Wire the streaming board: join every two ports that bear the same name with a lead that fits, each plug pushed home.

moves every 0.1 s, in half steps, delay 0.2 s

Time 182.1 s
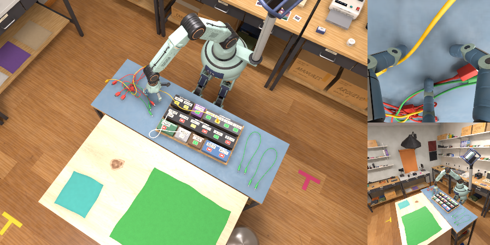C567 R461900466501600500454500411071t500457646i538521646m462522646e517780496

R509456518
R507442512
R503430508
R500428503
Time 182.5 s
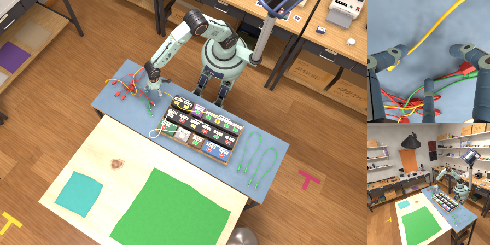C567 R463893469500600500453500412071t500457646i538521646m462522646e520776499

R500454500
hold
R499498498
hold
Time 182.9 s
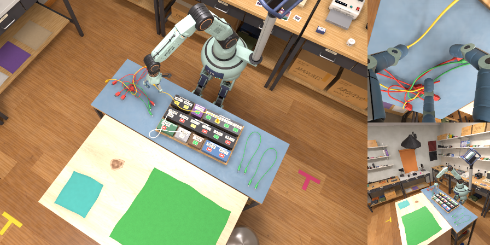C567 R463881470500600500454500411071t500457646i538521646m462522646e526770503

R500498500t500504496i495497493m505497493
R500488500502494503500t500509492i489494487m510494486
R500474503506488508500t500511488m510494488
R501474504510480510500t500511490i491495493m509494493
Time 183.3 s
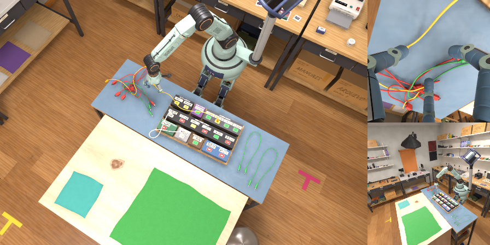C567 R463881470500600500454500411063t500459644i534519642m466520642e526770503

R501482504515472509500t500507495i491495498m509494498
R501492504518468506500i495497499m505497499
R501498507518468506500t500503500i495498500m505498500
R501504507519468505500t500505500i496498500m504498500
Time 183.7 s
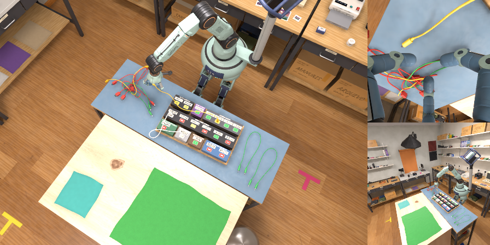C567 R463876471493599508470506405036t500472633i522512633m478512633e529768503

R502506509522468506500i499499500m501499500
R501510507521470504500t500507497i493496496m507496496
R501512507521470504500t500504500i499499500m501499500
R499514508522470503500t500505497i491495495m508495495
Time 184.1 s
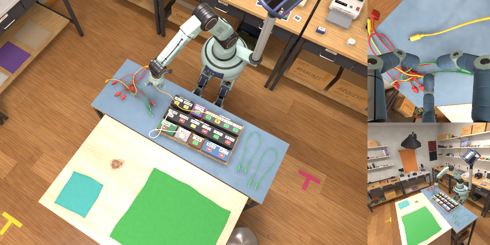C567 R463877473486597520492519402028t500477633i518511633m482511633e531768501

R499516508521470501500t500500501i502501502m498501502
R500518510523470500500
R500522510523470500500
R500524510523470500500
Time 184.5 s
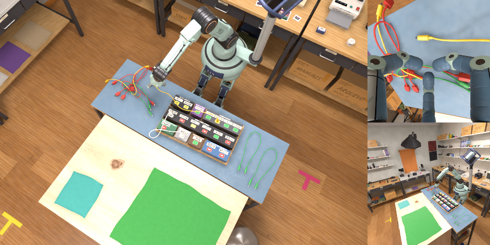C567 R462880475479593531514535407018t500481631i514508631m486508631e530770498

R500528510523472497500
R499532511523472497500
R496538511523472497500
R496538511519480495500
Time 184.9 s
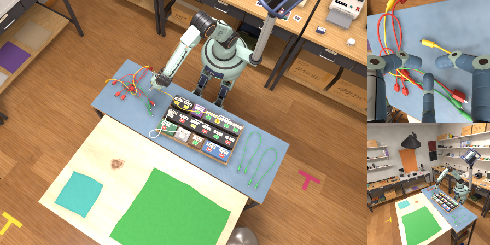C567 R462886478472587541533549420023t500480632i517510633m483510633e529773494

R497534510513488495500
R498520507
R500508503
hold
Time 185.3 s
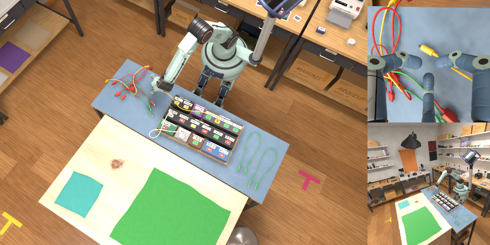C567 R461893480469582548545557432023t500480632i517510633m483510633e525778489

hold
R494516512501500502500
R487532523
R487542523
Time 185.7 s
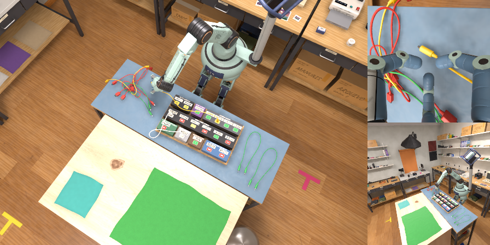C567 R461893481468582548545557432023t500480632i517510633m483510633e525779489

R492542516
R498532507
R498518501
Rt500505500i495499500m504499501
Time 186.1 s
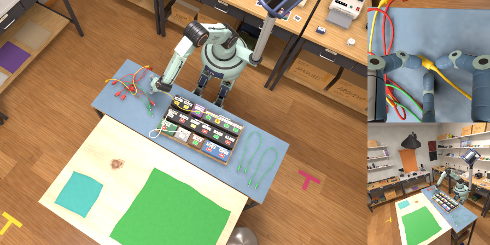C567 R459902485468581549545558432023t500480632i517510633m483509632e521783487

R498510501
Rt500505500m505500501
Rt500499500i495500500m505500500
Rt500499500i495500500m505500500
